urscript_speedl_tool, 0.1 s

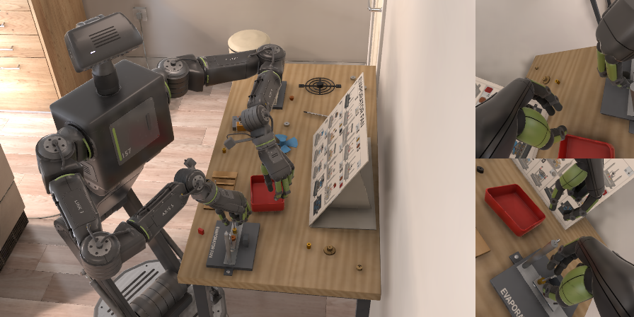R -98 1252 1185, 0 100 0, 96 0 27, 20, tips 15 29 125, 24 65 125, 6 64 125, -10 40 66, -21 39 60. L 24 1229 1268, -1 100 0, -56 0 83, 24, tips 15 -28 124, 24 -66 125, 6 -67 125, -10 -41 66, -21 -39 60. Base. Camera 2193, -4 65 76, 100 7 0

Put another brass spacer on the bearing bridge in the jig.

speedl(in_tool([-0.077, -0.100, -0.119, 0.01, 0.00, -0.43]), a=5) # right
rq_move(161) # right
set_thumb([0.000, -0.040, 0.000]) # right
set_index([0.000, 0.040, 0.000]) # right
set_middle([0.000, 0.030, 0.000]) # right
set_ring([0.000, 0.000, 0.000]) # right
set_little([0.000, 0.000, 0.000]) # right
speedl(in_tool([-0.020, -0.197, 0.090, -0.02, 0.01, 0.34]), a=5) # left
rq_move(192) # left
set_thumb([0.000, 0.000, 0.000]) # left
set_index([0.000, 0.000, 0.000]) # left
set_middle([0.000, 0.000, 0.000]) # left
set_ring([0.000, 0.000, 0.000]) # left
set_little([0.000, 0.000, 0.000]) # left
set_base([0.000, 0.000, 0.00])
